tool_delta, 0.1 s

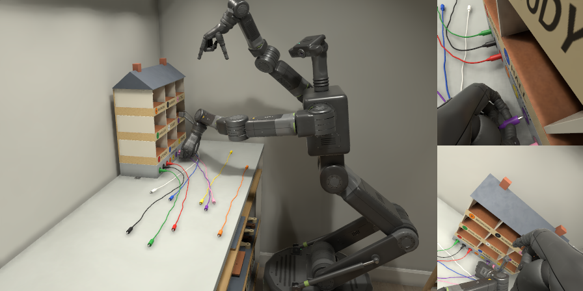R -25 105 1584, 1 100 0, -98 1 20, 72, tips 15 -12 123, 15 106 124, 6 44 74, -10 40 66, -21 39 60. L -184 588 1711, -38 83 40, 22 -34 92, 0, tips 18 -37 106, 19 -56 107, 7 -46 62, -10 -44 55, -22 -42 50. Base. Camera 602, 0 30 95, 100 1 0

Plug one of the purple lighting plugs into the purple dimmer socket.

R501500500500500500500t500500500i500500500m500500500r500500500l500500501 L493501498500500500500t505478485i505520486m500500500r500500500l500500500 B500500500
